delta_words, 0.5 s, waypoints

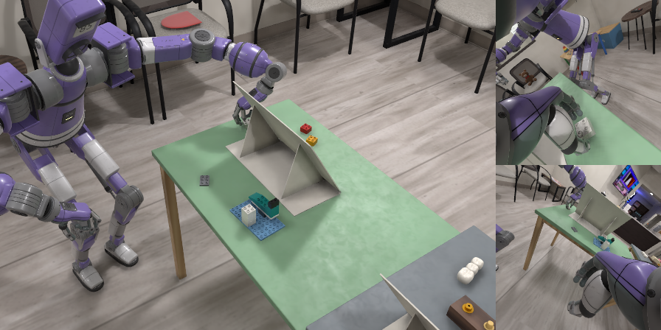R -468 1081 980, 0 100 0, 85 0 53, 36, tips 15 21 124, 24 73 126, 6 72 125, -10 40 66. L -8 1162 1627, 0 100 0, 95 0 31, 45, tips 15 -16 124, 24 -76 126, 6 -77 126, -10 -40 66. Base. Camera 1913, 0 65 76, 100 1 0

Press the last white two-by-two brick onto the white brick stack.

R right 0 open 1t500499500m500500500r500500500 L down 12 tipaway 0 close 17t500493500i500511500m500509500r500500500 B500500500
